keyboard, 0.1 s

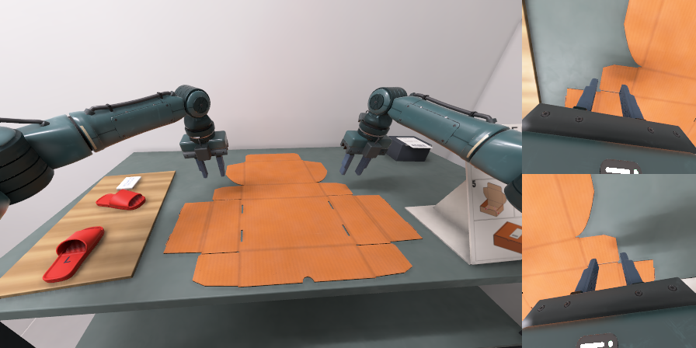R 273 281 515, -10 98 18, 99 8 9, 40. L -138 277 494, 7 98 21, 100 -8 5, 40. Base. Head 1 30. Camera 357, 0 50 87, 100 0 0

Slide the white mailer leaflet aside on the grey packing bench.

R> d2 r3 s8 k3 q4 l1
